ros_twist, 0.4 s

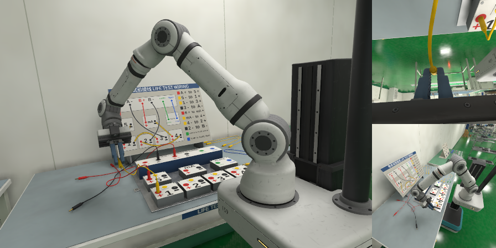R 420 -296 179, 0 70 -71, -100 -1 -1, 10. Base. Camera 478 441 421, -38 -91 -19, -91 40 -7

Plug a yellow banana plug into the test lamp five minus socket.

twist: {linear: {x: -0.121, y: -0.060, z: 0.037}, angular: {x: -0.80, y: -0.13, z: 0.59}}
gripper: {position: 0.000}
cmd_vel: {linear: {x: 0.000, y: 0.000}, angular: {z: 0.000}}
